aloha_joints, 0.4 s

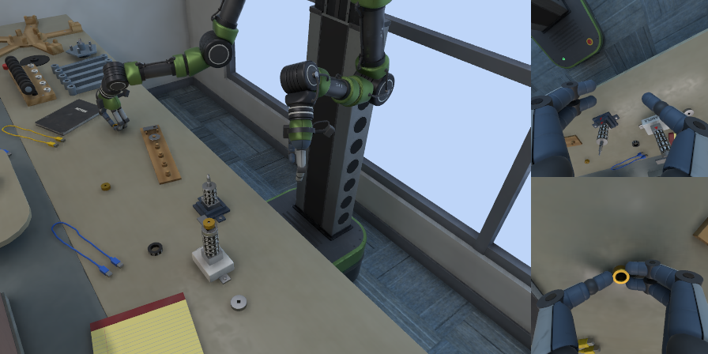R joints 19 17 70 -34 -64 -120, 566 -445 2, 0 0 -100, -34 94 0, 14, tips 0 -16 130, 12 16 130, -12 15 131. L joints 6 -24 142 -29 -89 -137, 323 301 172, 0 0 -100, 55 83 0, 61, tips 0 39 138, 12 -39 139, -12 -38 139. Torso joints 636. Base. Camera 908 947 848, -46 -62 -63, -81 59 1
[0.107, -0.419, 2.472, -0.515, -1.560, -2.391, 0.48, 0.000, 0.039, 0.138, 0.012, -0.039, 0.139, -0.012, -0.038, 0.139, 0.330, 0.302, 1.216, -0.590, -1.110, -2.096, 0.11, 0.000, -0.016, 0.130, 0.012, 0.016, 0.130, -0.012, 0.015, 0.131, 0.636, 0.000, 0.000, 0.000]

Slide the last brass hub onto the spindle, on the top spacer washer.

[0.108, -0.419, 2.472, -0.514, -1.559, -2.392, 0.48, 0.000, 0.040, 0.139, 0.012, -0.039, 0.139, -0.012, -0.038, 0.139, 0.289, 0.257, 1.428, -0.555, -1.254, -2.188, 0.00, 0.000, -0.012, 0.127, 0.012, 0.014, 0.130, -0.012, 0.013, 0.129, 0.637, 0.000, 0.000, 0.000]
